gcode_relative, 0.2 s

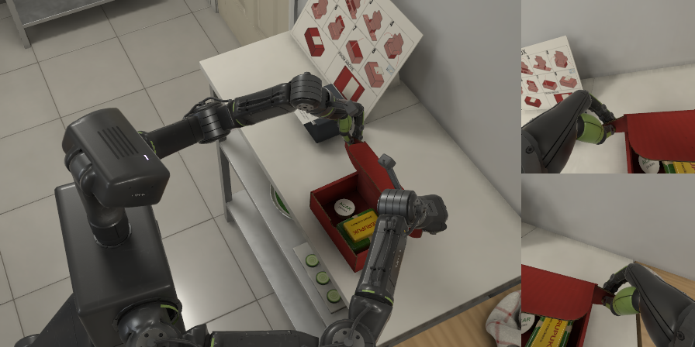R 640 -36 1013, -3 29 -96, 100 -4 -4, 0, tips 14 43 123, 23 55 125, 6 58 124, -10 40 59, -21 40 53. L 602 207 1017, 11 -32 -94, -87 -49 6, 0, tips 14 -38 124, 23 -50 126, 6 -53 125, -10 -42 56, -22 -41 51. Base. Camera 89 -696 2244, 18 58 -80, 95 -32 -2

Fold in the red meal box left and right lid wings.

T1 G91 G1 X-2.6 Y0.5 Z0.2 A1.6 B2.2 C-8.0 S0.0
T2 G91 G1 X-2.8 Y-1.3 Z-0.1 A-2.6 B1.2 C7.5 S0.0
